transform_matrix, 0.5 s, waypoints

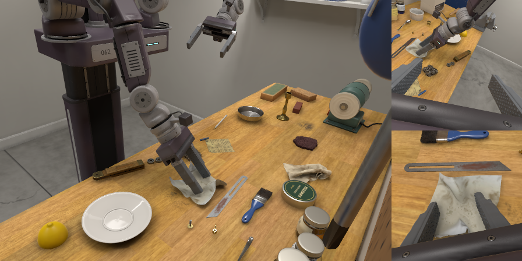R 616 -166 918, 58 21 -79, 35 -94 0, 59. L 382 124 1180, 21 -87 -44, -96 -27 8, 110. Camera 949 -640 1395, -53 69 -49, 77 63 6
right matrix: 0.737 0.348 0.579 0.616 0.274 -0.937 0.215 -0.166 0.617 0.000 -0.787 0.918; gripper: 0.059
left matrix: 0.193 -0.958 0.212 0.382 -0.401 -0.274 -0.874 0.124 0.896 0.084 -0.437 1.180; gripper: 0.110

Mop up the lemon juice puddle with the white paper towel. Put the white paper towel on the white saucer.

right matrix: 0.738 0.351 0.576 0.605 0.275 -0.936 0.218 -0.134 0.616 -0.002 -0.788 0.917; gripper: 0.060
left matrix: 0.192 -0.958 0.212 0.382 -0.401 -0.274 -0.874 0.124 0.896 0.083 -0.437 1.180
